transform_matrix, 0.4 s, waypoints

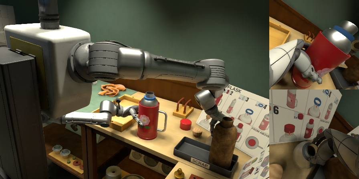R 718 -421 75, 0 0 -100, 48 -88 0, 48, tips 13 19 134, 26 84 135, 6 82 135, -11 44 64. L 549 -73 101, 19 -92 -34, -98 -20 0, 104, tips 9 11 132, 25 -111 134, 7 -111 136, -11 -109 132. Base. Camera -387 -760 752, 71 59 -38, 65 -76 3
right matrix: 0.876 0.482 -0.001 0.718 0.482 -0.876 0.000 -0.421 -0.001 0.000 -1.000 0.075; gripper: 0.048; thumb: 0.013 0.019 0.134; index: 0.026 0.084 0.135; middle: 0.006 0.082 0.135; ring: -0.011 0.044 0.064
left matrix: 0.070 -0.979 0.190 0.549 -0.335 -0.203 -0.920 -0.073 0.940 0.001 -0.342 0.101; gripper: 0.104; thumb: 0.009 0.011 0.132; index: 0.025 -0.111 0.134; middle: 0.007 -0.111 0.136; ring: -0.011 -0.109 0.132
base: 0.000 0.000 0.000

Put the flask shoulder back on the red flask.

right matrix: 0.832 0.555 0.001 0.708 0.555 -0.832 0.000 -0.401 0.001 0.000 -1.000 0.143; gripper: 0.033; thumb: 0.018 0.064 0.118; index: 0.023 0.058 0.129; middle: 0.006 0.059 0.128; ring: -0.011 0.046 0.060
left matrix: 0.070 -0.979 0.190 0.549 -0.335 -0.203 -0.920 -0.073 0.939 0.001 -0.343 0.101; gripper: 0.091; thumb: 0.008 -0.030 0.133; index: 0.023 -0.073 0.136; middle: 0.005 -0.091 0.135; ring: -0.010 -0.101 0.133
